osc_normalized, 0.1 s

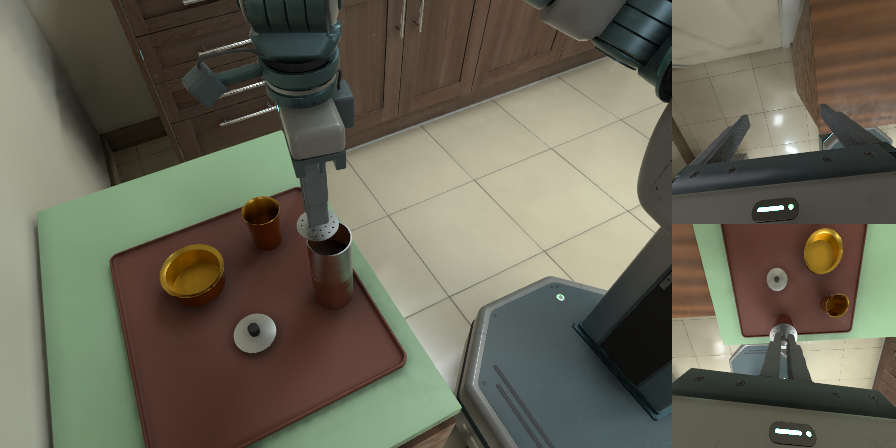R 556 -216 925, 0 0 -100, -17 -99 0, 10. L 703 545 870, 0 0 -100, 0 -100 0, 128. Base. Camera 664 122 1326, -23 -59 -77, -91 41 -4

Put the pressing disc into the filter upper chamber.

[-0.028, 0.005, -0.035, 0.000, 0.000, 0.000, 1.00, 0.000, 0.000, 0.000, 0.000, 0.000, 0.000, -1.00, 0.000, 0.000, 0.000]
